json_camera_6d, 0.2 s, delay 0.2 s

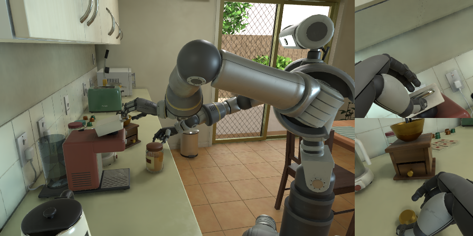R -98 121 1183, -53 76 -38, -75 -21 63, 29, tips 13 11 105, 13 67 105, 5 37 62, -8 34 56, -18 33 50. L -171 -13 852, -73 50 45, 67 65 36, 20, tips 13 -23 104, 18 -56 105, 3 -55 105, -10 -56 102, -23 -58 92. Camera 1371, 1 -95 -30
{"right": {"position": [-0.098, 0.121, 1.183], "rotation": [-0.403, -0.616, -0.677, -0.747, -0.205, 0.632], "gripper": 0.029, "thumb": [0.013, 0.011, 0.105], "index": [0.013, 0.067, 0.105], "middle": [0.005, 0.037, 0.062], "ring": [-0.008, 0.034, 0.056], "little": [-0.018, 0.033, 0.050]}, "left": {"position": [-0.171, -0.013, 0.852], "rotation": [0.117, -0.564, 0.817, 0.668, 0.654, 0.355], "gripper": 0.020, "thumb": [0.013, -0.023, 0.104], "index": [0.018, -0.056, 0.105], "middle": [0.003, -0.055, 0.105], "ring": [-0.010, -0.056, 0.102], "little": [-0.023, -0.058, 0.092]}}

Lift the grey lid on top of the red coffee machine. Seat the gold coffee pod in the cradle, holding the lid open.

{"right": {"position": [-0.107, 0.133, 1.183], "rotation": [-0.405, -0.615, -0.677, -0.746, -0.206, 0.633], "gripper": 0.029, "thumb": [0.013, 0.011, 0.105], "index": [0.013, 0.068, 0.105], "middle": [0.005, 0.037, 0.063], "ring": [-0.009, 0.034, 0.056], "little": [-0.017, 0.033, 0.050]}, "left": {"position": [-0.179, -0.006, 0.858], "rotation": [0.118, -0.565, 0.816, 0.664, 0.656, 0.358], "gripper": 0.019, "thumb": [0.013, -0.023, 0.105], "index": [0.018, -0.056, 0.105], "middle": [0.003, -0.056, 0.105], "ring": [-0.010, -0.056, 0.102], "little": [-0.023, -0.058, 0.092]}}
